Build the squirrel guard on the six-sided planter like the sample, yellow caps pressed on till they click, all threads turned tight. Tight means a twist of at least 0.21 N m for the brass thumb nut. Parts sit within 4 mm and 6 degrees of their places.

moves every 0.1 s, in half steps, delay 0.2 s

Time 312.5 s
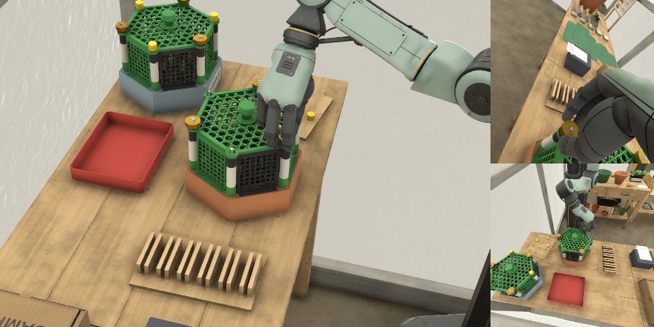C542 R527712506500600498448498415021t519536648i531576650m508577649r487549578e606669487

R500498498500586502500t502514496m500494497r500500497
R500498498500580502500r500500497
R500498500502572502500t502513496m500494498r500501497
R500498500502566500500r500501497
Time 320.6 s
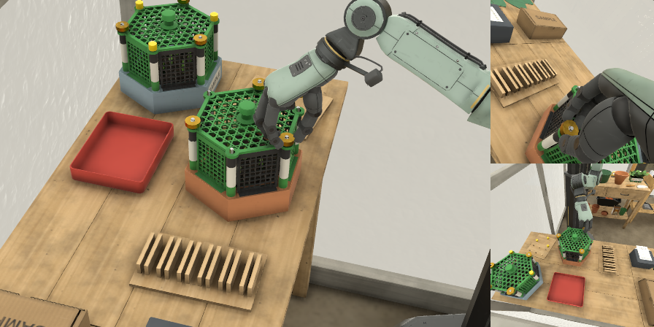C542 R527712506499600499401499489020t519537648i531576649m508576649r487549572e629673471

R500498500502556502500t502515496m500492497r500501498
R500498500500554502500m500493498r500502498
R500498500500554500500t501514496m500494498
R500500500500554500500t501513497i499493498
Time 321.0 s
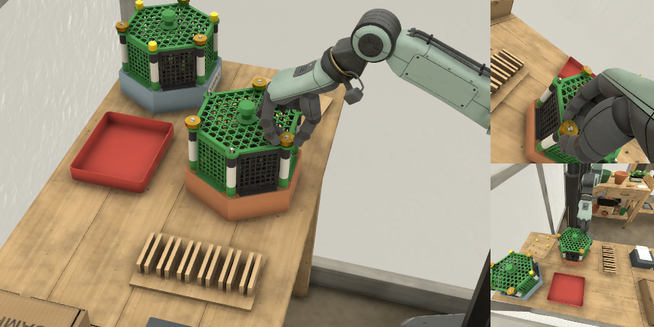C542 R527712505498600501406498534020t520537648i531576650m508575649r487550568e635673467

R500500500500556500500t500512497
R500498500500560500500t500511497m500495498
R500500500500564498500t500510497i499494498
R500500500500568498500
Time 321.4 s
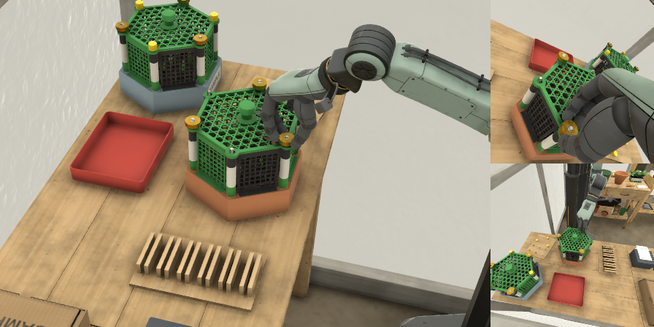C542 R526712505498600501428498570020t520537648i531576650m508576650r487552567e635673469

R500500500500572498500
R500500500500578500500
R502500500500584500500t501511497
R502498500500574498500
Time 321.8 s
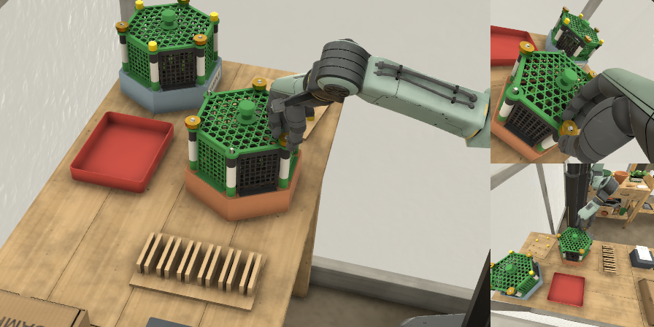C542 R526712505499600501473498596020t520536648i531576649m508576649r487552567e623673470

R500498502500556498500t501512497i498493498
R502498502500534498500
Rm500495498
hold
